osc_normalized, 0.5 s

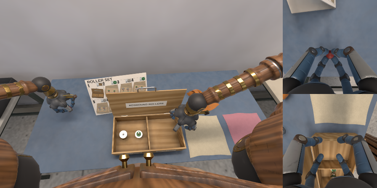R 339 -270 151, 0 0 -100, -71 70 0, 75, tips 0 -48 179, 47 0 179, 0 47 179, -47 0 179. L 508 488 121, 0 0 -100, -71 -71 0, 19, tips 0 19 178, 19 0 179, 0 -20 178, -20 0 179. Base. Camera 104 -4 923, 52 -4 -86, -7 -100 0

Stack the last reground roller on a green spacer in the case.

[0.036, -0.625, -0.013, 0.000, 0.000, 0.000, 0.23, 0.000, 0.000, 0.000, 0.000, 0.000, 0.000, 0.000, 0.000, 0.000, 0.000, 0.000, 0.000, -0.156, -0.019, 0.081, 0.000, 0.000, 0.000, 0.95, 0.000, 0.000, 0.000, 0.000, 0.000, 0.000, 0.000, 0.000, 0.000, 0.000, 0.000, 0.000, 0.000, 0.000, 0.000]
